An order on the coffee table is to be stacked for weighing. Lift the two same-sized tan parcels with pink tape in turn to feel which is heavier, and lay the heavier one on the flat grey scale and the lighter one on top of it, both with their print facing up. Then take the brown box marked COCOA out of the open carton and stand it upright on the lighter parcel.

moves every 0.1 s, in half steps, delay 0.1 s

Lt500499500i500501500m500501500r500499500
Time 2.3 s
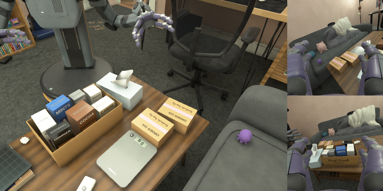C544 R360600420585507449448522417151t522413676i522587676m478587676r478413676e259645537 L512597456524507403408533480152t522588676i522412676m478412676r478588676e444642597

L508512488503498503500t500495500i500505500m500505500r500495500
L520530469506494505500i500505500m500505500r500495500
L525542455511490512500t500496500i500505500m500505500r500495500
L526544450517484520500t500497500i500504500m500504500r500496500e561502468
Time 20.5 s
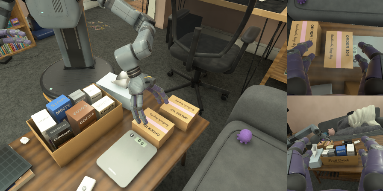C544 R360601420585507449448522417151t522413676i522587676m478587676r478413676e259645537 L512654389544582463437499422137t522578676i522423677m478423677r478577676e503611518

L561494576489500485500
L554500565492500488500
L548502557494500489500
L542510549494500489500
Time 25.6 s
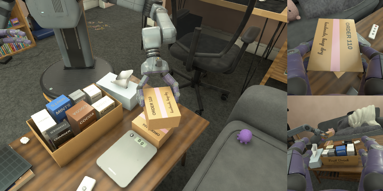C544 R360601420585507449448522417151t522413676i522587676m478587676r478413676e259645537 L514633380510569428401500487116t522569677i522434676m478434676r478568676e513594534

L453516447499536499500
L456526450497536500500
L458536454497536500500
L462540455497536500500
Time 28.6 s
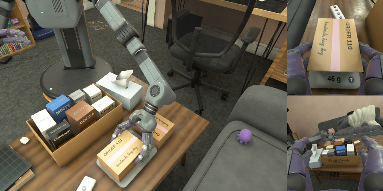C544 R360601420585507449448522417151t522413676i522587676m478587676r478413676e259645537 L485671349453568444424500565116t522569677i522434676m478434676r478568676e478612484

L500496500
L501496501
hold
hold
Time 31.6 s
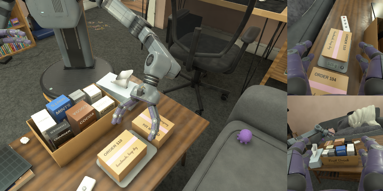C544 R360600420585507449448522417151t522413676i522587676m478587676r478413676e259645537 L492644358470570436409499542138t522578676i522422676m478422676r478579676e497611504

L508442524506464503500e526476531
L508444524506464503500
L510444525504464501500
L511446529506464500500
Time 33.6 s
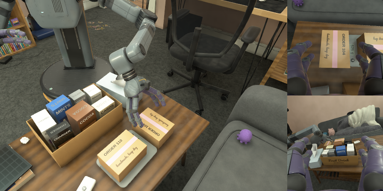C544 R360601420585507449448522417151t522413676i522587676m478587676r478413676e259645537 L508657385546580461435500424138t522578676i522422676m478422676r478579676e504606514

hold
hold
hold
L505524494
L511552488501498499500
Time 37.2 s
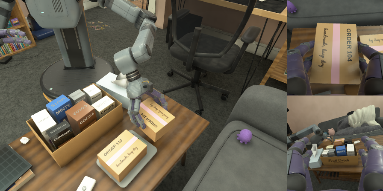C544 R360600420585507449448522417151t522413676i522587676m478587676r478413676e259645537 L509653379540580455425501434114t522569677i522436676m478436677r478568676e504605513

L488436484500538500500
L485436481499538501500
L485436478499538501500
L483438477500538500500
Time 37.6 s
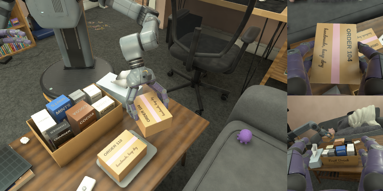C544 R360600420585507449448522417151t522413676i522587676m478587676r478413676e259645537 L506639375526580446409501458114t522569677i522436676m478436677r478568676e506601515

L480440474500538500500
L477444471499538501500
L476450467499538501500
L471460460500536500500
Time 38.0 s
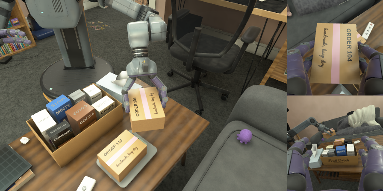C544 R360600420585507448448522417151t522413676i522587676m478587676r478413676e259645537 L501626369508580441401501487114t522569677i522436676m478436677r478568676e505599511

L465474455500536500500
L464498454500538500500
L466522454499538499500
L470538459497536500500
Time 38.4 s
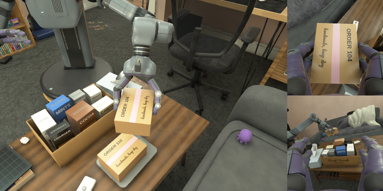C544 R360600420585507448448522417151t522413676i522587676m478587676r478413676e259645537 L493621359491580441401500516114t522569677i522436676m478436677r478568676e499599500

L473546465499536501500
L477550469500536500500
L478554467499536499500
L480558468499536499500
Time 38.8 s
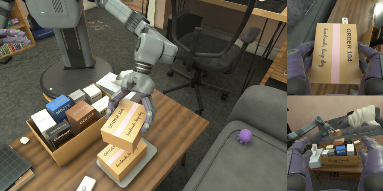C544 R360600420585507448448522417151t522413676i522587676m478587676r478413676e259645537 L486631351474580447410500543114t522569677i522436676m478436677r478568676e491601489

L480564471499534499500
L482562478499524499500
L488554486499512499500
L495530493
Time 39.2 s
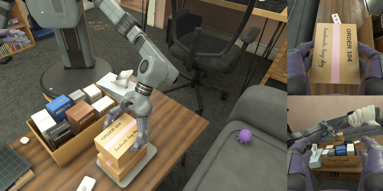C544 R360601420585507448448522417151t522413676i522587676m478587676r478413676e259645537 L481645345461580454424500564114t522569677i522436676m478436677r478568676e480599478

hold
hold
hold
hold
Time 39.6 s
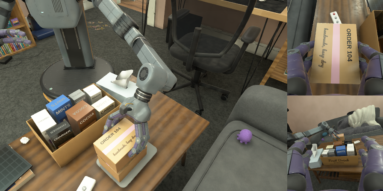C544 R360600420585507449448522417151t522413676i522587676m478587676r478413676e259645537 L481649344461580454425501566114t522569677i522436676m478436677r478568676e478599477

hold
L500500503
L501502501
L500506500
L499506499
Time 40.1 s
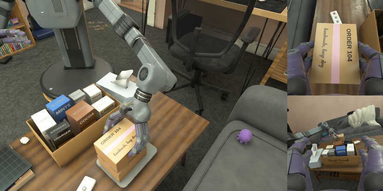C544 R360601420585507449448522417151t522413676i522587676m478587676r478413676e259645537 L481650344461580454424501565114t522569677i522436676m478436677r478568676e478599477

L499508501
L500506500
L501506501
L500506500
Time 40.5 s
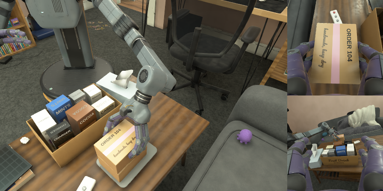C544 R360600420585507449448522417151t522413676i522587676m478587676r478413676e259645537 L481652344461580454424501565114t522569677i522436676m478436677r478568676e478600477

hold
L500498500
hold
hold
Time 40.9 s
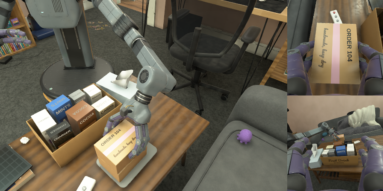C544 R360601420585507449448522417151t522413676i522587676m478587676r478413676e259645537 L481652344461580454424500565114t522569677i522436676m478436676r478568676e477600476

hold
hold
hold
L500500500500500500500t500497500i500508500m500508500r500490501
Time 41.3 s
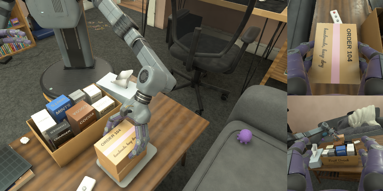C544 R360600420585507449448522417151t522413676i522587676m478587676r478413676e259645537 L481652344461580454424500565114t522569677i522436676m478436677r478568676e478600476

Lt500499500i500501500m500501500r500499500
Lt500501500i500499500m500499500r500501500
Lt500502500i500498500m500498500r500502500
Lt500504500i500497500m500497500r500503500
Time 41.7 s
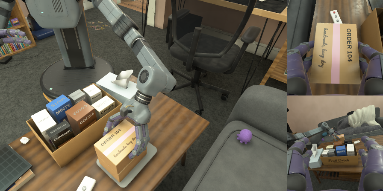C544 R360600420585507449448522417151t522413676i522587676m478587676r478413676e259645537 L481652344461580454424500565117t522570677i522434676m478434676r478570676e477600476

Lt500507500i500492500m500492500r500506500
Lt500507499i500489500m500489500r500509500
Lr500506500
Lr500502500
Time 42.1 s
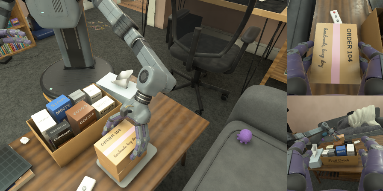C544 R360600420585507449448522417151t522413676i522587676m478587676r478413676e259645537 L481652344461580454424500565132t522577677i522426676m478426676r478576676e477600476

hold
hold
hold
L502490504
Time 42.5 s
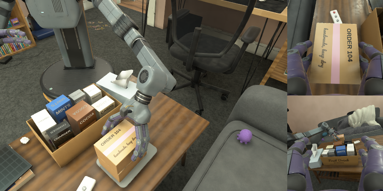C544 R360600420585507449448522417151t522413676i522587676m478587676r478413676e259645537 L481652344461580454424500565138t522579676i522422676m478422676r478579676e477600476

L505474507
L509454511
L512436514
L515430516
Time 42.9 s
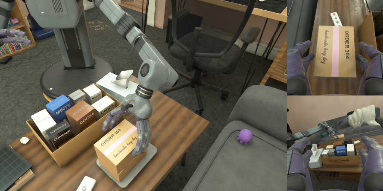C544 R360601420585507449448522417151t522413676i522587676m478587676r478413676e259645537 L482645346461580454424501565138t522579676i522422676m478422676r478579676e480599478

L512434514
L509452511
L503478506
hold
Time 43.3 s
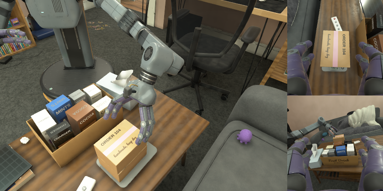C544 R360600420585507449448522417151t522413676i522587676m478587676r478413676e259645537 L485632349461580454424501565138t522579676i522422676m478422676r478579676e484596480

hold
hold
L480494517t500490500i500507500m500506500r500492500
L455492535t500485500i500511500m500511500r500488500
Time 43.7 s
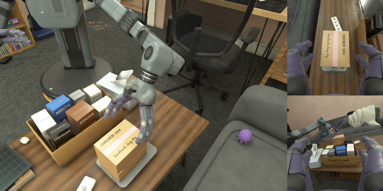C544 R360600420585507449448522417151t522413676i522587676m478587676r478413676e259645537 L484632349461580454424500565137t522578676i522422676m478422676r478578676e484596481

L439492550499498501500t500488500i500511500m500511500r500488500
L429490558497498503500i500511500m500511500r500488500
L421490564499500504500t500498500i500511500m500511500r500488500
L418488564499500504500t500497500i500511500m500511500r500489500e527528557
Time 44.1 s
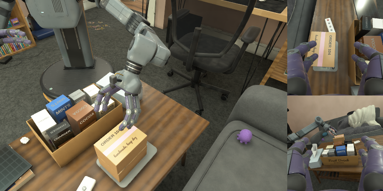C544 R360600420586507449448522417151t522413676i522587676m478587676r478413676e259645537 L470630360462579452423501564108t522564676i522437676m478436676r478562676e493604493

L418488564499500504500t500494500i500504500m500504500r500495500
L418490564499500504500t500492500i500504500m500504500r500497500
L418492564499500504500t500502500r500497500
L418498561499500504500t500499500i500510499m500509499r500490500
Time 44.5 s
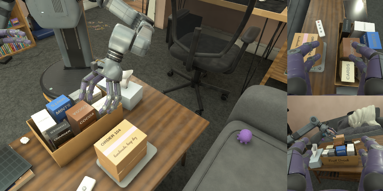C544 R360600420586507449448522417151t522413676i522587676m478587676r478413676e259645537 L452628374461577450422501563094t522557676i522445676m478444676r478555676e499608505

L431514543499500504500t500496500i500501500m500502500r500499500
L450530525t500498500i500499500
L474524511t500496500r500504500
L492508503
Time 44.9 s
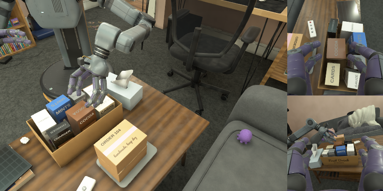C544 R360601420585507449448522417151t522413676i522587676m478587676r478413676e259645537 L439632383460576449422500562090t522556676i522448676m478448676r478552676e501609512

hold
hold
L497514497
L493526496
L491538492
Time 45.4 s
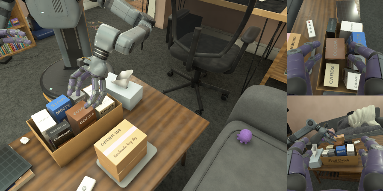C544 R360600420585507449448522417151t522413676i522587676m478587676r478413676e259645537 L439633383459576449422500563087t522553676i522447676m478447676r478553676e501610512

L492544490
L490546491
L491542489
L492536490
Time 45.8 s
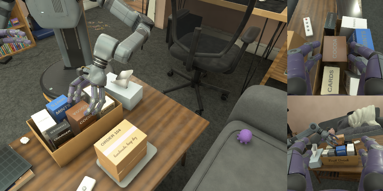C544 R360600420585507449448522417151t522413676i522587676m478587676r478413676e259645537 L437642381459576450422500563087t522553676i522447676m478447676r478553676e499613511

L494530492
L496524496
L497516497
L499508499
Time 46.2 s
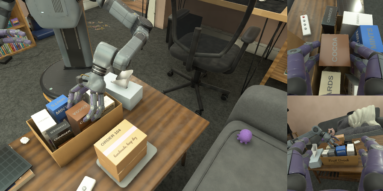C544 R360600420585507449448522417151t522413676i522587676m478587676r478413676e259645537 L435649379459576450422500563087t522553676i522447676m478447676r478553676e498615511

hold
hold
hold
Lt500492500i500508500m500508500r500491500
Lt500488500i500512500m500512500r500488500
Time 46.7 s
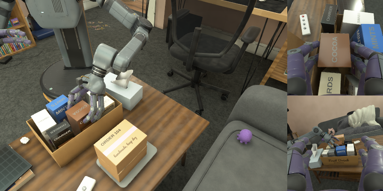C544 R360600420585507449448522417151t522413676i522587676m478587676r478413676e259645537 L435650379459576450422500563087t522553676i522447676m478447676r478553676e497616511

Lt500488500i500512500m500512500r500488500
Lt500499500i500502500m500502500r500498500
Lt500497499i500508499m500507499r500493499
Lt500496499i500510499m500510499r500492499
Lt500495499i500509499
Lm500508499
Lr500491499
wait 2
L500470500
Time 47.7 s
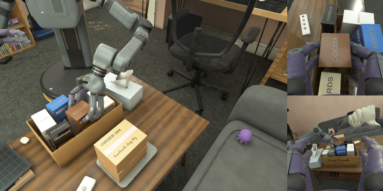C544 R360600420585507449448522417151t522413676i522587676m478587676r478413676e259645537 L435650379459576450422500563075t522547676i522453676m478453676r478547676e497616511

L500438500
L500410500
L500398500e500478479
L500392500
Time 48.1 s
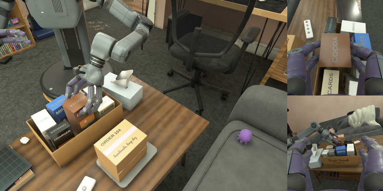C544 R360600420585507449448522417151t522413676i522587676m478587676r478413676e259645537 L435635379459576449422500563075t522547676i522453676m478453676r478547676e498612509

L503394497
L518404486
L538420472
L560446457500502500500
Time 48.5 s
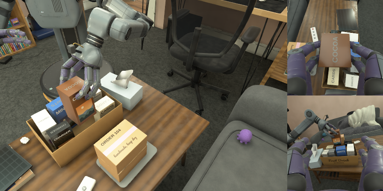C544 R360600420585507448448522417151t522413676i522587676m478587676r478413676e259645537 L438613377460576449422500563075t522547676i522453676m478453676r478547676e498606502

L578466444
L583480438500502500500
L584484436500502500500
L584486436
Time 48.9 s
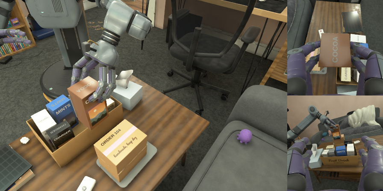C544 R360600420585507448448522417151t522413676i522587676m478587676r478413676e259644537 L455606364458576451424499564075t522547676i522453676m478453676r478547676e494601494

L585488439499502499500
L579492442
L574496445
L560510454
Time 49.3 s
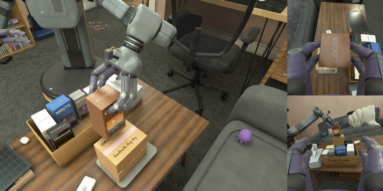C544 R360601420585507448448522417151t522413676i522587676m478587676r478413676e259644537 L472604351456576452425499566075t522547676i522453676m478453676r478547676e488592482

L544526469
L526526483499498499500
L511514491
hold
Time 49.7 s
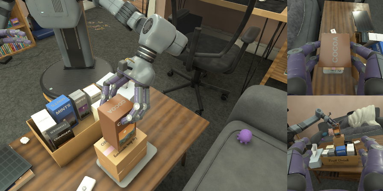C544 R360601420585507448448522417151t522413676i522587676m478587676r478413676e259644537 L480608345456576452425499566075t522547676i522453676m478453676r478547676e482585476

L500498500499500499500
L501500501499500499500
hold
hold
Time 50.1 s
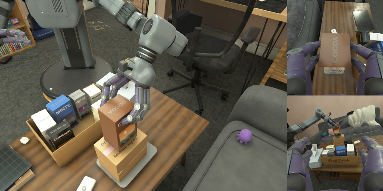C544 R360600420585507449448522417151t522413676i522587676m478587676r478413676e259645537 L481608345457576451425500566075t522547676i522453676m478453676r478547676e482585476

L500500500
L500504500
L500508500
L500508500
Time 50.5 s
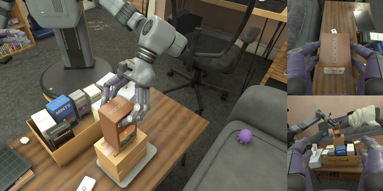C544 R360600420585507449448522417151t522413676i522587676m478587676r478413676e259645537 L480609345457576451425500566075t522547676i522453676m478453676r478547676e482586476

L500508500
L499508501
L499508501
L501508501
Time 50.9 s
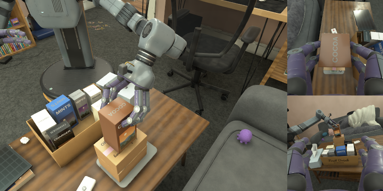C544 R360600420585507449448522417151t522413676i522587676m478587676r478413676e259645537 L480611345457576451425500566075t522547676i522453676m478453676r478547676e482587476

L500508500
L500510500
L500500500
hold
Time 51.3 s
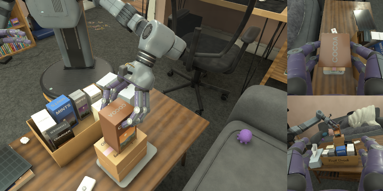C544 R360600420585507449448522417151t522413676i522587676m478587676r478413676e259644537 L480612345457576451425500566075t522547676i522453676m478453676r478546676e482588477

hold
hold
L500500500
hold
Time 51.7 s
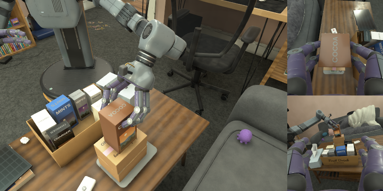C544 R360600420585507449448522417151t522413676i522587676m478587676r478413676e259645537 L480612345457576451425500566075t522547676i522453676m478453676r478546676e482587477

Lt500496500i500507499m500507499r500493499
Lt500498500i500503500m500503500r500497500
Lt500501500i500499500m500499500r500501500
Lt500502500i500498500m500498500r500502500
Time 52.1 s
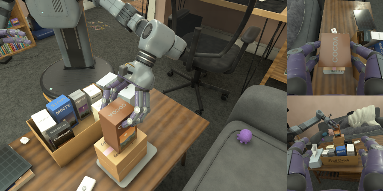C544 R360600420585507449448522417151t522413676i522587676m478587676r478413676e259645537 L480612345457576451425500566076t522547676i522452676m478452676r478547676e482587477

Lt500503500i500497500m500497500r500503500
Lt500504500i500496500m500496500r500504500
Lt500509500i500491500m500491500r500509500
hold
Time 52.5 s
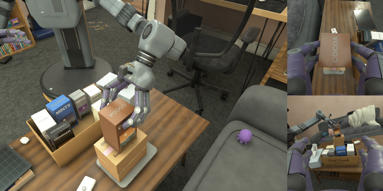C544 R360600420585507449448522417151t522413676i522587676m478587676r478413676e259645537 L480612345457576451425500566084t522552676i522448676m478448676r478551676e482587477

hold
hold
L500498500
L505476507r500501500
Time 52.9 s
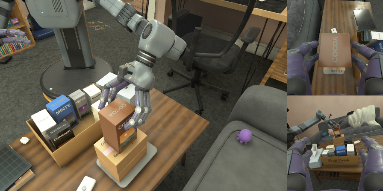C544 R360600420585507449448522417151t522413676i522587676m478587676r478413676e259645537 L480612345457576451425500566097t522558676i522442676m478442676r478558676e482587477

L511448515
L515422525
L514410532500500500500
L511422539496494504500
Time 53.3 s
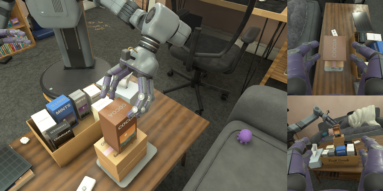C544 R360600420585507449448522417151t522413676i522587676m478587676r478413676e259645537 L483599349457576451425500566097t522558676i522442676m478442676r478558676e485584478

L498446547490488508500
L494462551488486508500
L490468556486484509500
L482476565485482511500
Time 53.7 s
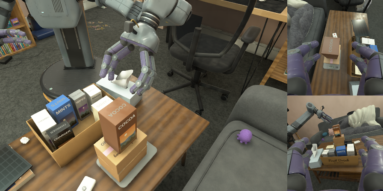C544 R360600420586507449448522417151t522413676i522587676m478587676r478413676e259645537 L483587359460570441419502558097t522558676i522442676m478442676r478558676e494588489

L478482572485482511500e549540598
L475488572486486512500
L475494569488488511500
L480498549492492506500
